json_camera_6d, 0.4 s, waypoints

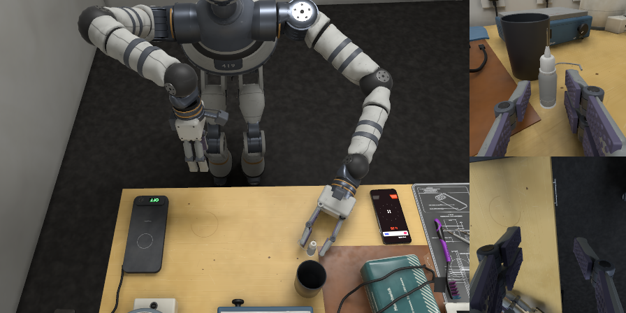R -85 -4 949, 11 66 74, 11 -75 65, 60. L 197 217 939, -51 83 -22, -84 -43 33, 39. Camera 936, -4 -55 -83
{"right": {"position": [-0.085, -0.004, 0.949], "rotation": [-0.988, -0.011, 0.157, 0.112, -0.750, 0.652], "gripper": 0.060}, "left": {"position": [0.197, 0.217, 0.939], "rotation": [-0.179, -0.358, -0.917, -0.841, -0.428, 0.331], "gripper": 0.039}}

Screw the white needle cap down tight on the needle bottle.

{"right": {"position": [-0.085, -0.004, 0.949], "rotation": [-0.988, -0.011, 0.157, 0.112, -0.749, 0.653], "gripper": 0.060}, "left": {"position": [0.203, 0.207, 0.942], "rotation": [-0.180, -0.356, -0.917, -0.841, -0.428, 0.331], "gripper": 0.046}}
